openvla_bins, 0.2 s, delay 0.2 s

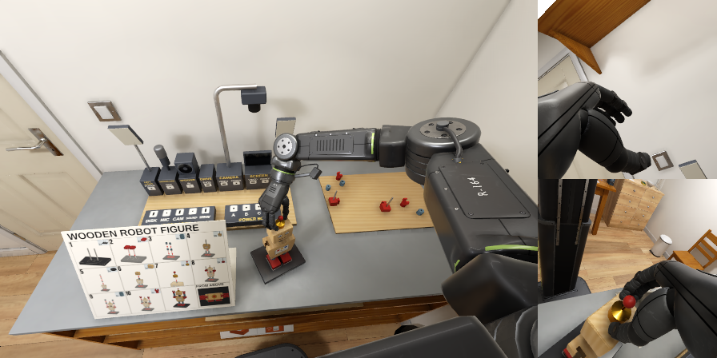R 30 116 590, 18 78 60, -68 54 -50, 29, tips 13 19 104, 20 60 105, 6 60 105, -9 34 56, -18 33 50. L -441 -66 288, 1 -20 98, 26 95 19, 50, tips 13 -8 104, 17 -71 106, 3 -70 105, -11 -71 102, -23 -72 92. Base. Head -12 48. Camera 1601, 0 -67 -74

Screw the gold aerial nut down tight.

128 128 128 128 128 128 56 128 128 128 128 128 128 128 125 128 128 128 128 128 128 128 128 128 128 128 128 128 157 128 128 128 128 128 128 128 128 128 128 128 128 128 128 128 128 128 128 128 128
